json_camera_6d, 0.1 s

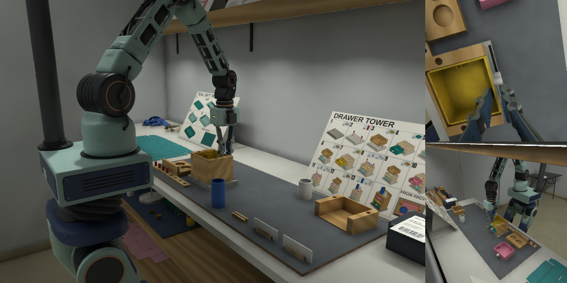R 48 53 1258, 2 97 24, 84 -15 53, 17. Base. Camera 466, -1 -97 -24
{"arm": {"position": [0.048, 0.053, 1.258], "rotation": [-0.549, -0.185, 0.815, 0.835, -0.148, 0.529], "gripper": 0.017}, "base": [0.000, 0.000, 0.000]}

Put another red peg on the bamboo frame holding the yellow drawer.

{"arm": {"position": [0.047, 0.034, 1.253], "rotation": [-0.549, -0.185, 0.815, 0.835, -0.148, 0.529], "gripper": 0.024}, "base": [0.000, 0.000, 0.000]}
